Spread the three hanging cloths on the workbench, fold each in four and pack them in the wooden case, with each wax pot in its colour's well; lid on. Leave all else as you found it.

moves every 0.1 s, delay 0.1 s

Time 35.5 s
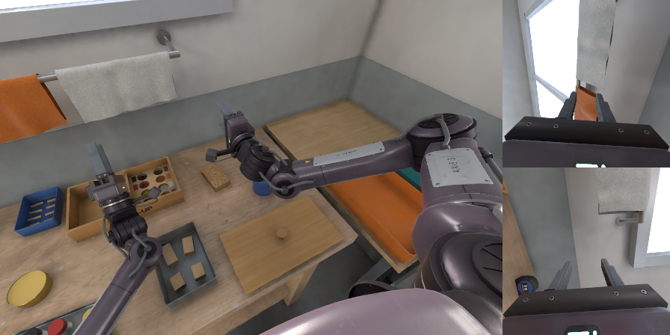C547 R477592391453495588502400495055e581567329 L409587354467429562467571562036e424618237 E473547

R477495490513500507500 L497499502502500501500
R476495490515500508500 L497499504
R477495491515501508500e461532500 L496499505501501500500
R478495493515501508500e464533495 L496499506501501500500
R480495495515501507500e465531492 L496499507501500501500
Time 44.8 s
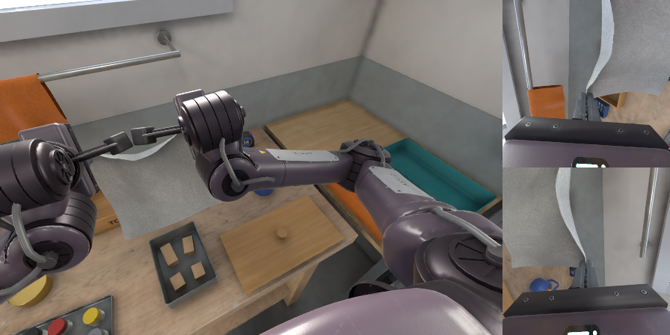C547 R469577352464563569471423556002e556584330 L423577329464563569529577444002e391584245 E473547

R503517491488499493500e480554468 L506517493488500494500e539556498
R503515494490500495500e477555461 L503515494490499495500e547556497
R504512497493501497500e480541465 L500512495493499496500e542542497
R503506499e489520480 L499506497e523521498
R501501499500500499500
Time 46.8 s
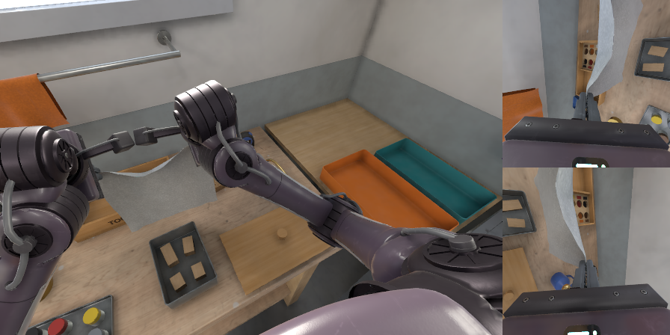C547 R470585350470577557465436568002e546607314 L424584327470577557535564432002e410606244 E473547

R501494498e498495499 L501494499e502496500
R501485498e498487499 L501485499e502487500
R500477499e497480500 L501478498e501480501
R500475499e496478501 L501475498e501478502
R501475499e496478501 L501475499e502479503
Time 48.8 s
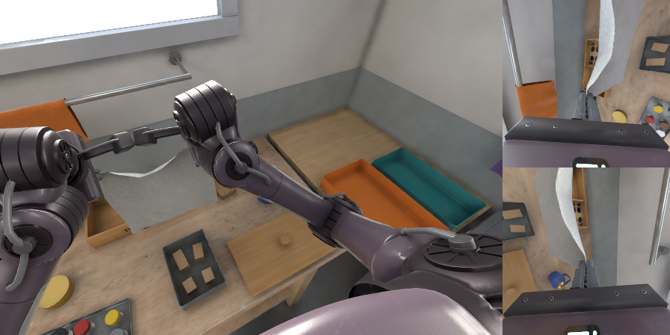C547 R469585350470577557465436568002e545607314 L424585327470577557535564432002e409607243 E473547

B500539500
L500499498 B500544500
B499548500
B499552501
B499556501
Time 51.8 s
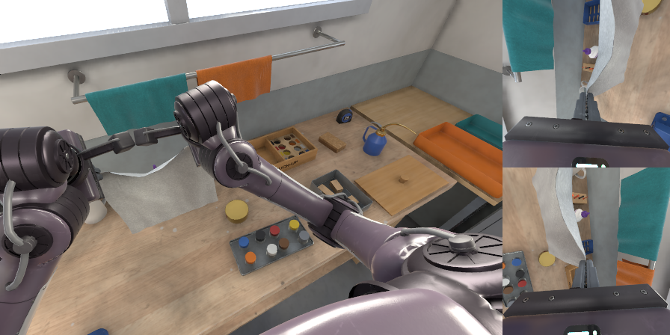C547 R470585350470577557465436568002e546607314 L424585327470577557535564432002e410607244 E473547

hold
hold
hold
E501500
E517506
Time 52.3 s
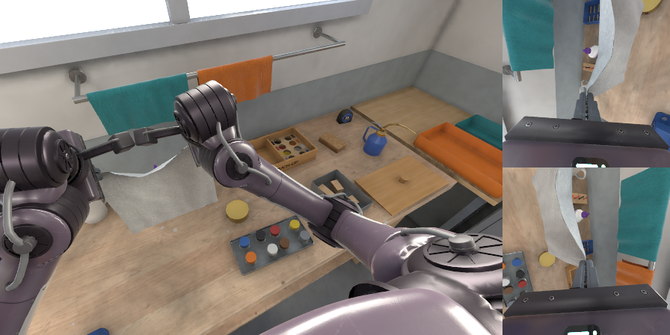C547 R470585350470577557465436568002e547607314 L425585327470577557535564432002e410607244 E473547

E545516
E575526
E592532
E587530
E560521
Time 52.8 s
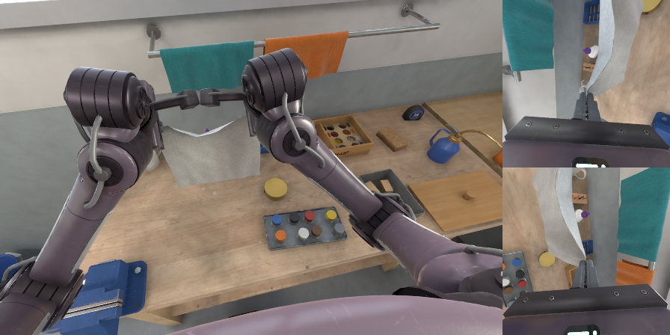C554 R513583356493577564491436576002e572605295 L463583350492577564509564424002e420605278 E494554

hold
hold
hold
hold
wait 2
R499504504 L499504504
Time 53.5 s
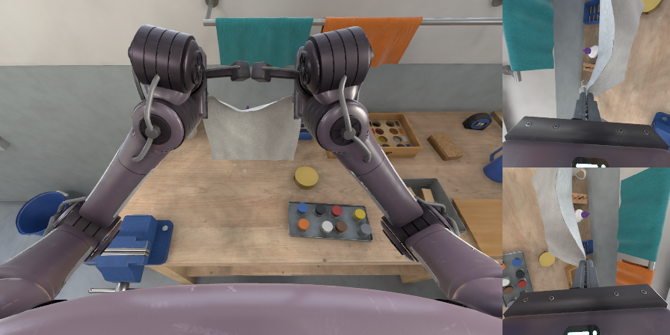C556 R526582354500577564499436577002e578604287 L475582354499577564501564423002e425604287 E500556

R498509510 L497509510
R497516516 L495516516
R496521520 L494521520
R496524519 L494525519
R496526516 L494527516
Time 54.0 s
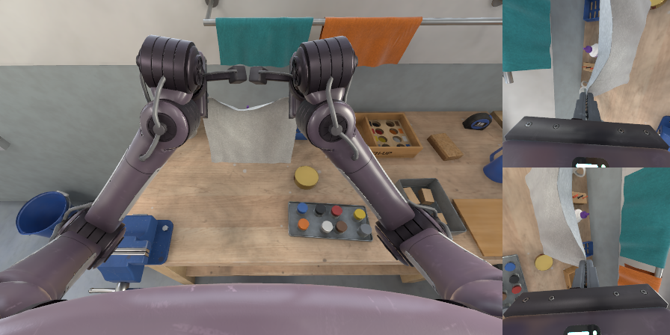C556 R525591363500577564499436577002e575608284 L473590362499577564501564423002e427609282 E500556

R497528512 L495528512
R497530508 L495529509
R497531505 L496531505
R498531502 L498532501501501499500
R499530494 L499531495
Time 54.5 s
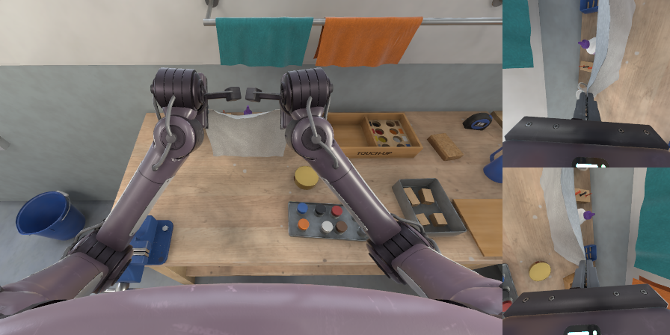C556 R523607369500577564499436577002e572614276 L471607368499577564500564423002e431616271 E500556

R500528487 L500528487500500500500
R501526481 L500526481
R500525478 L500525478
R500526477 L500525477
R500526478 L500525478
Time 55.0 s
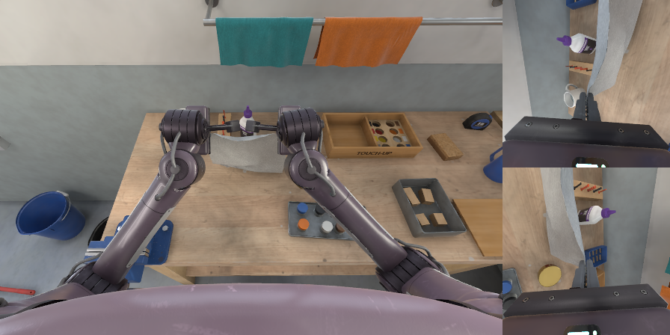C556 R523623361499576564499436576002e579617265 L470623360500576564500564424002e426620257 E500556

R500525478 L500525478
R500525477 L501525478e494502478
R500524477 L501525477e495502479
R500524477499500500500e509499489 L500525476499500500500e494500478
R500525476e508499488 L500524476e493499478
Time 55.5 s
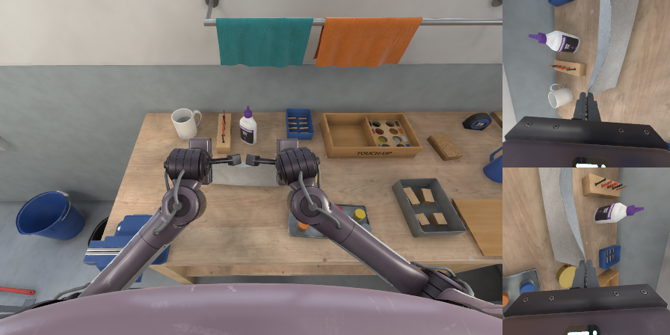C556 R523637349500577564500436577002e587617257 L470637349500577564500564423002e421621245 E500556

R499524476498500500500e508499488 L500524477499500500500e494498479
R500524476e508498488 L500524476498500500500e495498479
R500524476499500500500e508498489 L500524475e495497479
R500523475499500500500e508498490 L501523475499500500500e495497480
R500522474498500500500e507498491 L500522475499500500500e495496481
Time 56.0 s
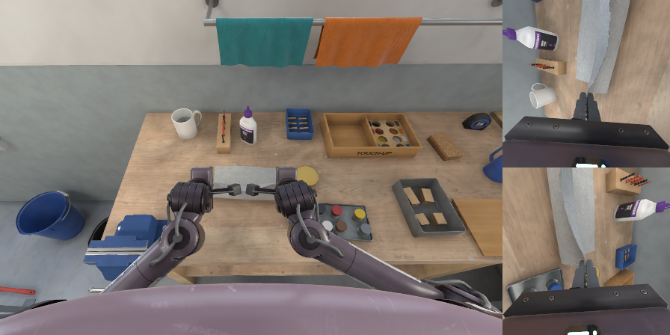C556 R523651336500578563500437578002e593616251 L471651336500578562500562422002e417619233 E500556

R499522473498500500500e505499490 L500522474498500500500e495495482
R500522473498500500500 L500522474497500500500e495495483
R500522473497500500500 L500522473497500500500e496495484
R500521472497500500500 L500521472497500500500e495494484
R500518471497500500500 L500518471e494493485
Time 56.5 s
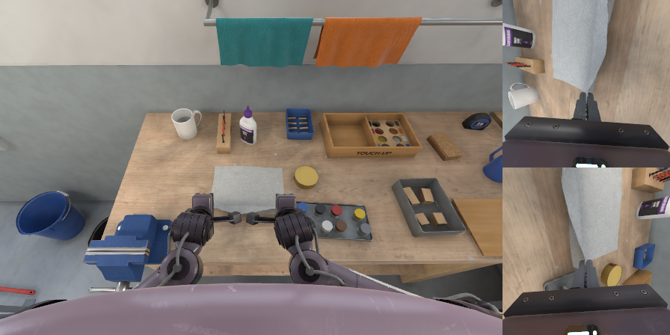C556 R523663322500581559500441581002e595615245 L471663322500581559500559419002e414616223 E500556

R500514471 L500514471498500500500e494493486
R499510475 L500509474e495494489
R500505481 L500505481
R500502490 L500503490
R500501497
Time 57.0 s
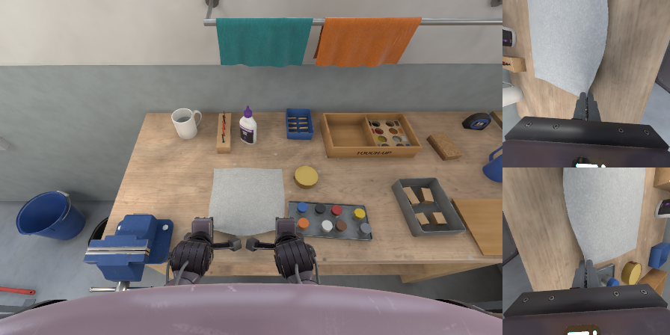C556 R523669310500582558500442582002e597614242 L471669309500582557500557418002e411613218 E500556

hold
hold
hold
hold
hold
R499499499
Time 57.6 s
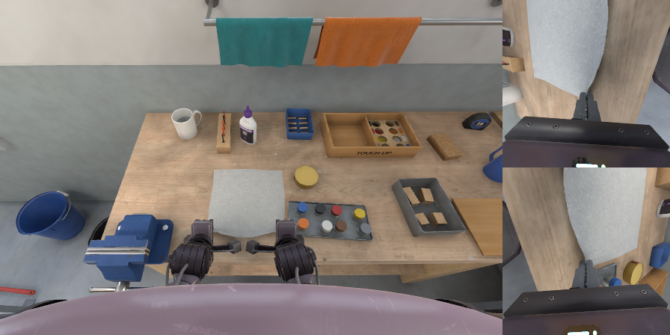C556 R523670310500582558500442582002e597614242 L471669309500582557500557418002e411613218 E500556

hold
hold
hold
R500499499499500500540 L500499499500500501540
R500498498497500500500 L501498498498500501500
R500497498495500500500 L501497498495500500500
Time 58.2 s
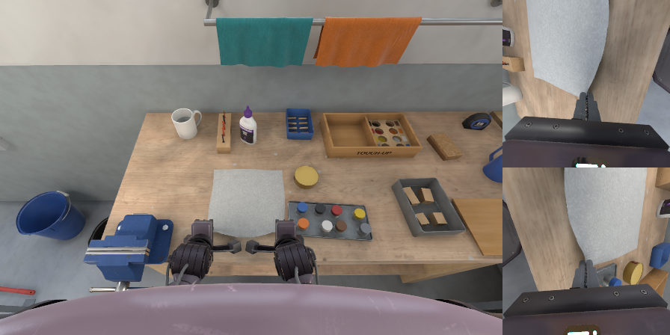C556 R523669310500582557500443582002e596615243 L471669309499582557500557418002e412614218 E500556

R500496498492500500500 L500496497492500500500
R500494497488500500500 L500495497488500500500
R499494497485500500500 L500494498485500500500
R500495498483500500500 L500495498483500500500
R501496499482500499500 L500496500483500500500
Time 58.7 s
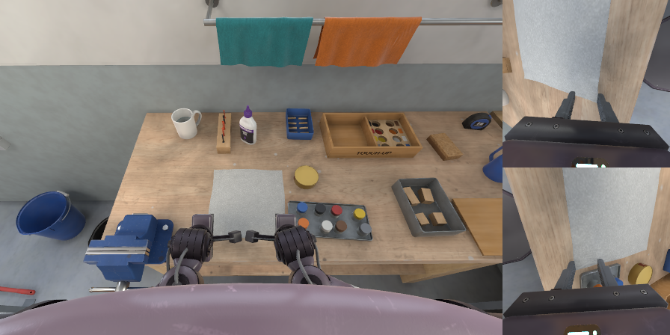C556 R523667309500593538500462593042e591617237 L471667308500592538500538408042e416617223 E500556

R501497501482500499500 L500497501482499500500
R500498503483500500500 L500498502482500500500
R500499502483501500500 L500499502483500500500
R500499501485501500500 L500499501485500500500
R500499500491500500500 L500499500491500500500
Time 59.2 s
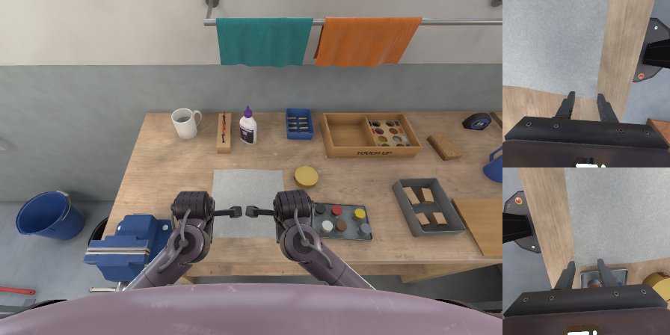C556 R523666310501600505500495600042e575623239 L471666309500600506500506400042e427623234 E500556

L500499498497500500500
hold
hold
R500503498 L500503499500500500500
R500507498 L500507499
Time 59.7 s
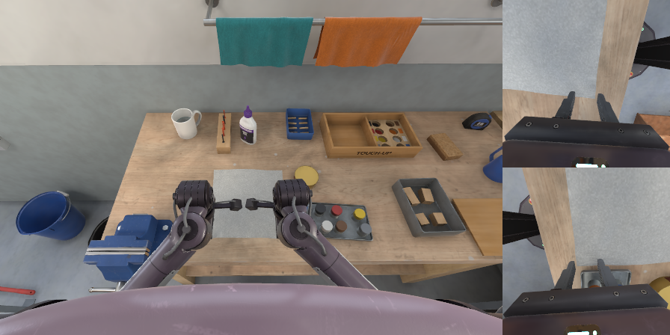C556 R523666310501600500500500600042e574623240 L471666309500600501500501400042e428623234 E500556

R500511497500500501500 L500511498
R500513496 L500514497
R500512496 L501512497500500500500
R500508496 L501508497
R500504498 L500504499
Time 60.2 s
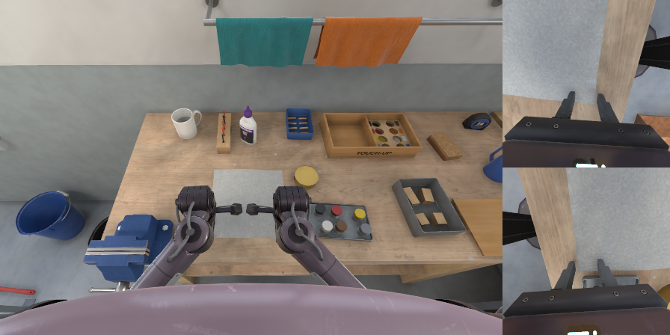C556 R523672308500600500500500600042e571624236 L471672309500600500500500400042e431623232 E500556

hold
hold
R500502499499500500497 L500502499499500500497
hold
hold
hold
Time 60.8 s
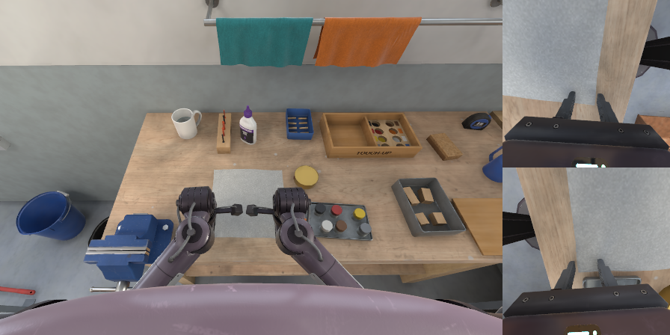C556 R523672309500600501500499600042e571624236 L471672309500600501500501400039e431623232 E500556

L499502498499500500497
R500502498500500500497
L500502498499500500497
R500502497499500500497
L500502497499500500497
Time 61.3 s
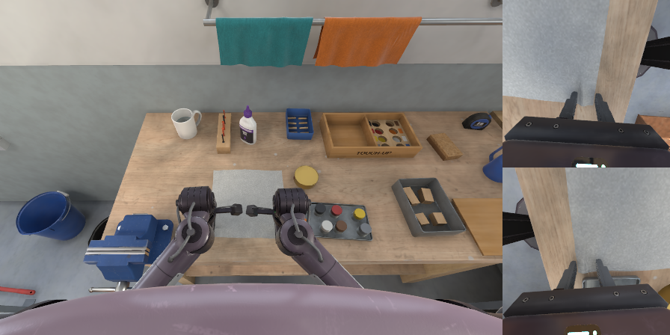C556 R523672309500600501500499600033e571624236 L471672309500600501500501400033e431623232 E500556

R500502498499499500497
L500502498499500500497
R500502498499500500497
L499503498499500500497
R500502497499500500497
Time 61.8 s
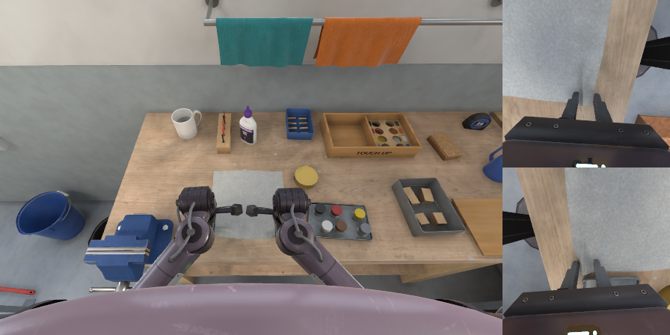C556 R523672309500600501500499600028e571624236 L471672309500600501500501400025e431623232 E500556

L500502497499500500497
R500502498499500500497
L500503497499500500497
R500502498499500500497
L499503498499500500497
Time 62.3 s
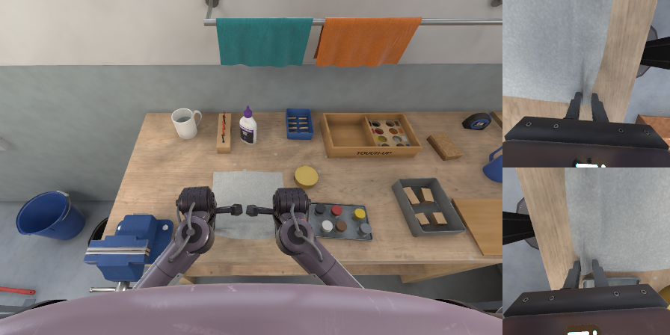C556 R523672309500600501500499600019e571624236 L471672309500600501500501400019e431623231 E500556

R500503498499500500497
L500503497499500500497
R500503497499500500497
L499503497499500500497
R500503497499500500497
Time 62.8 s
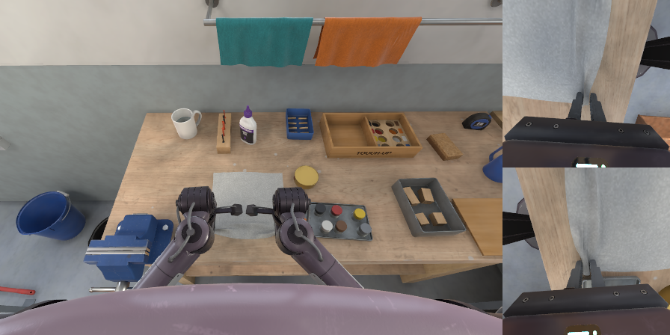C556 R523672309500600501500499600014e571624236 L471672309500600501500501400012e431623231 E500556

L500503498499500500497
R500503498499500500497
hold
L500503498499500500496
L500503498499500500508
L500503498500500501508
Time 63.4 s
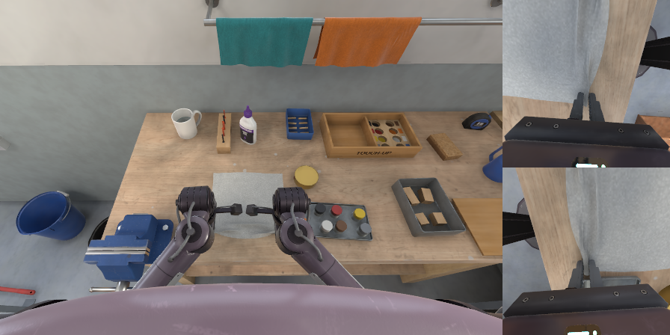C556 R523672309500600501500499600010e571624236 L471672309500600500500500400010e431623232 E500556

R500503498500500500496
R500503498500500500508 L500503498499500500500
R500503497499500500508
hold
hold
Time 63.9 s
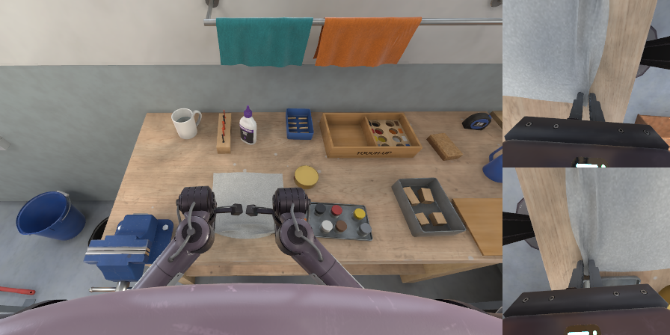C556 R523672309500600501500499600011e571624236 L471672309500600500500500400011e431623232 E500556

R500503498499499500508
hold
hold
R500503498500500500500
hold
hold
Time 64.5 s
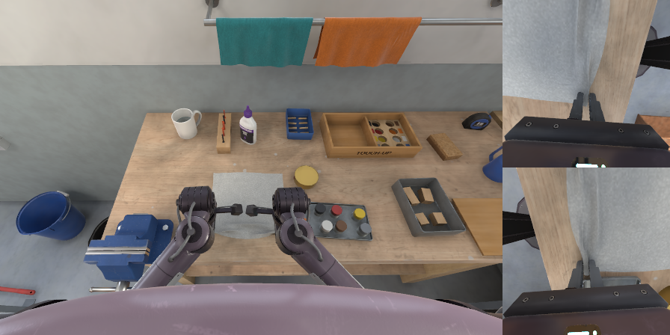C556 R523672309500600501500499600011e571624236 L471672309500600500500500400011e431623232 E500556

R500503498499500500490 L500503498500500500490
hold
hold
L500503498499500500500
hold
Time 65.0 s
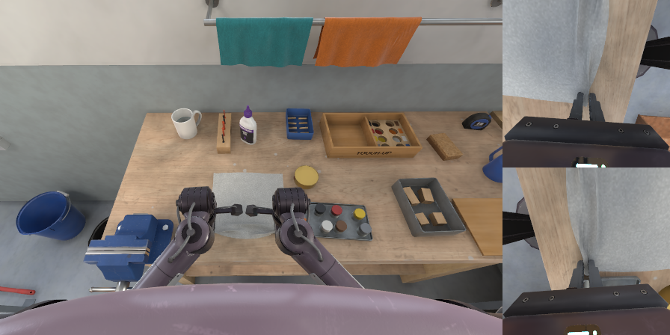C556 R523672309500600501500499600009e571624236 L471672309500600501500501400008e431623232 E500556

hold
hold
hold
R500499498 L499501498
R500494499 L499497499e496500506
R500487502e505499510 L499491501e494499509
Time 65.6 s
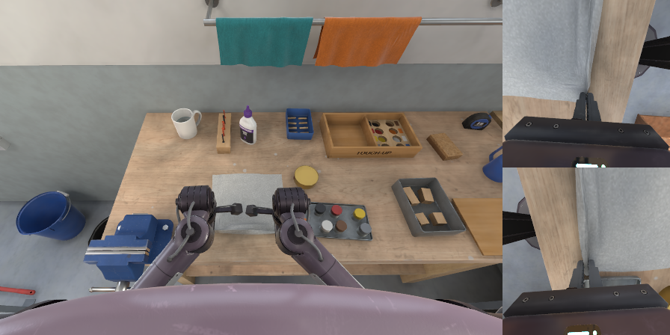C556 R523671308500600500500500600008e572624236 L471671309500600500500500400002e430623233 E500556

R501483502e507498512 L500484502
R501486501 L500485501
R500489501 L500489500
L500494500
hold
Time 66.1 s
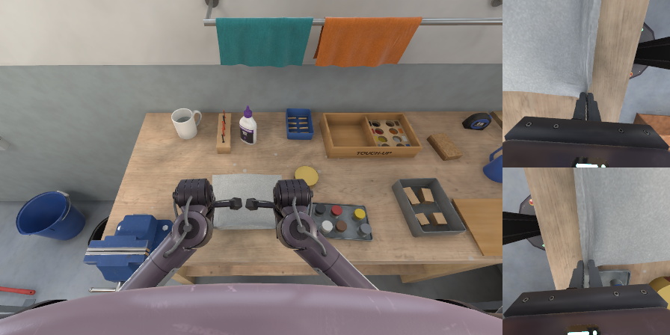C556 R523665309500600500500500600008e574623240 L471665310500600500500500400002e427623236 E500556

hold
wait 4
L500501500
hold
hold
hold
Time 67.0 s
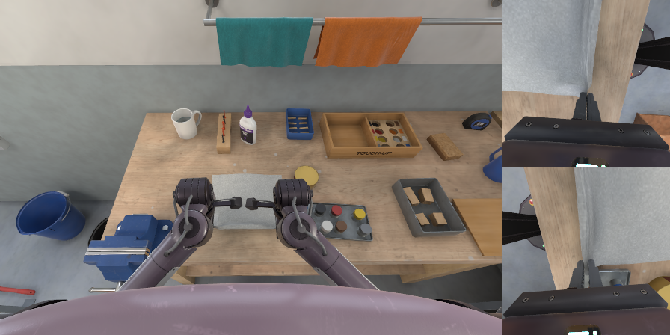C556 R523665309500600500500500600008e574623240 L471665310500600500500500400002e427623236 E500556

R501495502501500500500 L500494501501500500500
R501490505502500500500 L500489504502500500500
R501484510503500500500 L500485508503500500500
R501482514504500500500 L499482512504499500500
R501483517504500500500 L499482516504499500500
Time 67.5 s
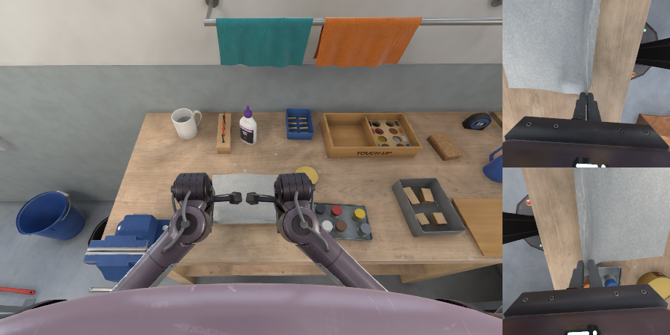C556 R523659314500600504500496600008e575623244 L471659314500600504501504400002e426623239 E500556

R500485519503500500500 L500484519503500501500
R500487520 L500488520
R501490521 L500491521
R501493522 L500493523
R501496522 L499496523500500500500
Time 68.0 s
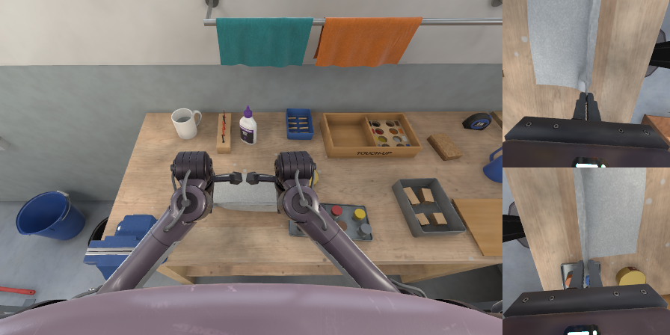C556 R523653326500600507500493600008e571623252 L471653326500600507501507400002e430623249 E500556

R501500521499500500500 L500500522498500500500
R502504521497500500500 L500504521497500500500
R502508521497500500500 L499507521497500500500
R501510520497500500500 L499510521498500500500
R501511518 L499512520498500500500
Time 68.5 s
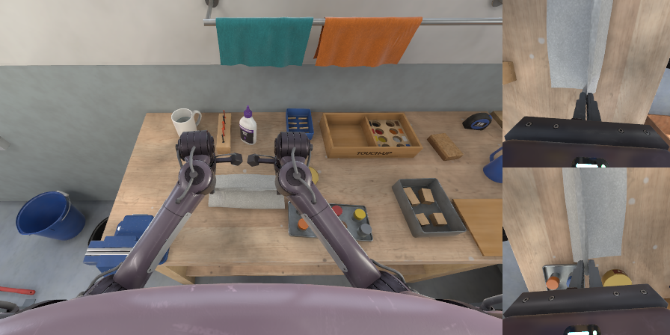C556 R524656338499600501500499600008e561622260 L471656338500600501501501400002e439622258 E500556

R501513518499500499500 L499513518
R502516517 L500515517500500501500
R502517516 L499518516
R501518514 L499519515
R501518513 L499519513
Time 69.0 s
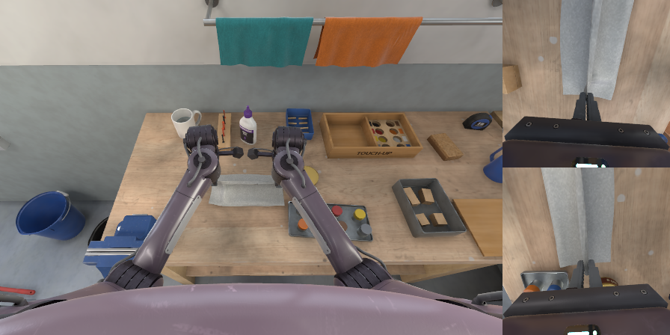C556 R524665347500600500500500600008e554621264 L471665348500600500500500400002e447621263 E500556

R502516510 L499515510
R501512506 L499511506
L499506502
R501501499
hold
